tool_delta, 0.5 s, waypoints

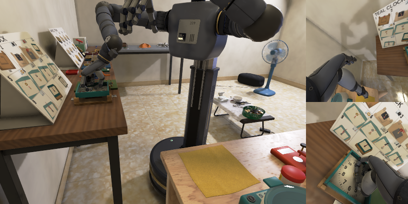R -257 273 733, 0 100 0, -94 0 -34, 1, tips 9 35 107, 25 57 109, 7 45 69, -10 41 63, -22 41 56. L -35 13 526, 0 100 0, 69 0 72, 96, tips 15 12 123, 21 -106 124, 4 -106 125, -13 -107 122, -28 -104 102. Base. Camera 1166, 1 40 92, 100 -2 0

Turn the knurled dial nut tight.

R500500501500500500504t499497499i502504500m500500500r500500500l500500500 L500500500 B500500500
